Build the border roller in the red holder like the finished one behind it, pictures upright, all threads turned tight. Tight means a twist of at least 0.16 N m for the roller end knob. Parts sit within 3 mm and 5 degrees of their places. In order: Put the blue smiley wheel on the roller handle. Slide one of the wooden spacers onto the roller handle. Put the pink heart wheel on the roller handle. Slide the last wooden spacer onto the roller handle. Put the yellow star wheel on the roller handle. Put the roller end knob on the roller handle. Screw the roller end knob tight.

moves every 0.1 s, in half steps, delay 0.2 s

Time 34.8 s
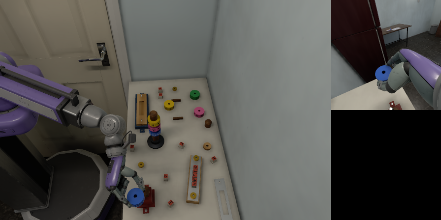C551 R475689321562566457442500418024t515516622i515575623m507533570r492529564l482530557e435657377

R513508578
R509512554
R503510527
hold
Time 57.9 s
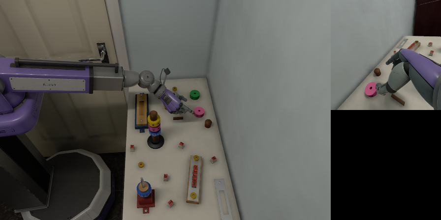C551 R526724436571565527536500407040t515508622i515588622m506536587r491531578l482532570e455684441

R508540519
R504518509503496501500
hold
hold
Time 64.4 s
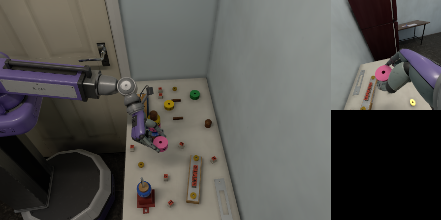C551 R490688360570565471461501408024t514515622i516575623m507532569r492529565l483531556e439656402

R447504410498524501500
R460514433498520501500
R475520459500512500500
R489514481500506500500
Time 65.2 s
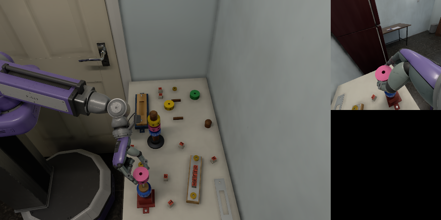C551 R477691337562565457443500418024t514515622i516575623m507532569r492529565l483531556e436659389

hold
R499500503
hold
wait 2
R499500498t502518497r500500498
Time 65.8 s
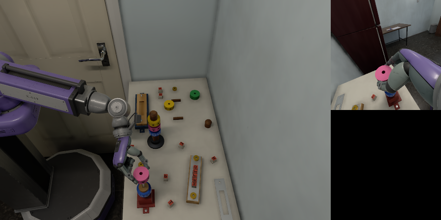C551 R477691338562565457443500418024t514515622i516575623m507532569r492529565l483531556e436659390

R498502497
R499504496
R499508498
R499510498
R499508498
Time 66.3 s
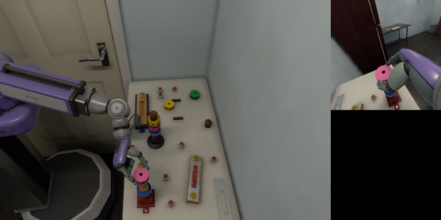C551 R477692337562565457443500418024t514515622i516575623m507532569r492529564l483531556e436660389

hold
R498500501
hold
hold
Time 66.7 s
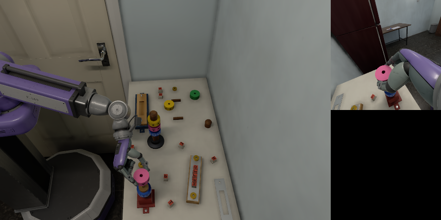C551 R477694337562565457443500418024t514515622i516575623m507532569r492529564l483531556e436661389

R499522498
R499546498
R500566500
R498572501
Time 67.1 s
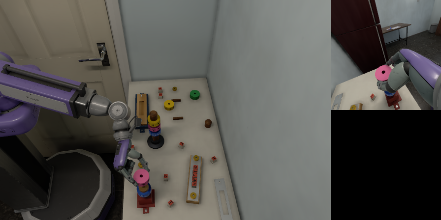C551 R477699337562565457443500418024t515515622i516575623m507532569r492529564l483531556e436664389

R498560501
R498540501
R500518500
Rt503518496
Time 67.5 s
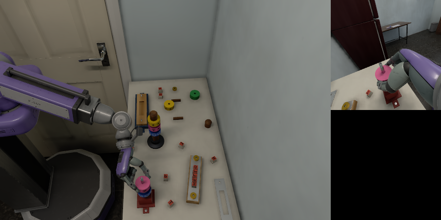C551 R477710337562565457443500418024t515515622i516575623m507532569r492529564l483531556e436674389

hold
hold
R497500499t500509499i500491499r500500499
R497502499t499500500i500499500r500500501
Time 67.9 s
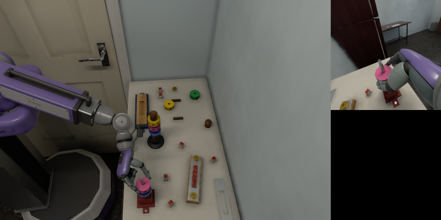C551 R477711337562565457443500418024t516515622i516575623m507532569r492529564l483531556e437674389

Rt499499500i500501500r499500500
R500500500r500500499
Rt500499500i501501500r500500499
hold
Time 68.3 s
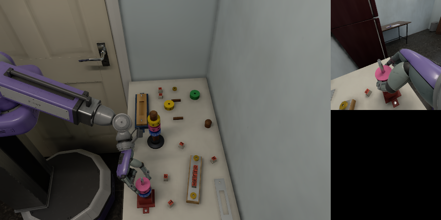C551 R477711337562565457443500418027t515514622i515577623m507532569r492529565l483531556e436675389

Rt500495500i500505500m500500501r500500501
Rt500493500i500509500m500501508r499501505l500500502
Rt500495500i499508500m500501511r499501506l500500509
Rt500499500m500502511l500499509
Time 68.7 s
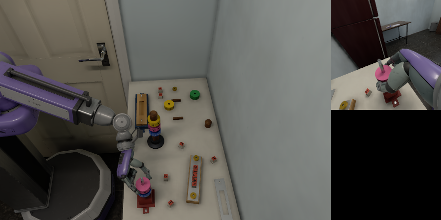C551 R477711337562565457443500418036t515508622i516584623m507533574r492529568l483531558e436675389

R498490501m500503509r500501503l499501509
R499468506500498500500m499503506r500501503
R501444516499496503500m499502504r500501503l500502505
R506424537500490507500r500501503l500501502
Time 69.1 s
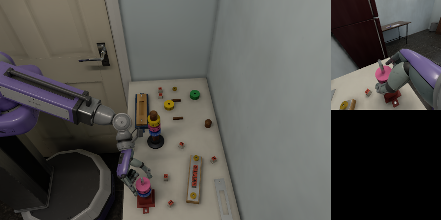C551 R477707338562565457444500417039t515508622i515586623m506536585r492530574l482531567e436673390

R512412554502486511500r500501503l500501502
R521408563503482512500l500501502
R528410568503482515500
R529414572503480515500l501500501
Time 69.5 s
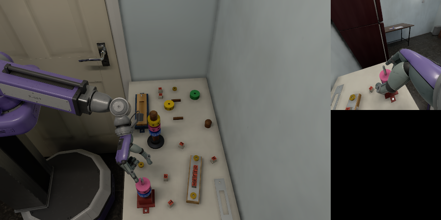C551 R479692347561570463451498413039t515508622i515587623m506536586r492531577l481532569e436658396

R523420578503478515500
R519430586502476518500m500500501
R516440595502474518500
R511452603503472519500
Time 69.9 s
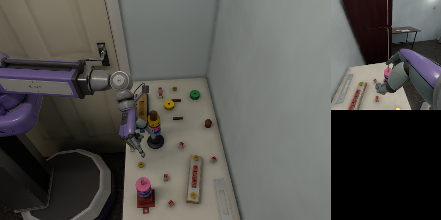C551 R485675366556578474466494406039t515508622i515587623m506536587r492532578l482532570e438643406

R506462609504472521500
R501472610503470522500
R498482612504468524500
R492490611506468523500
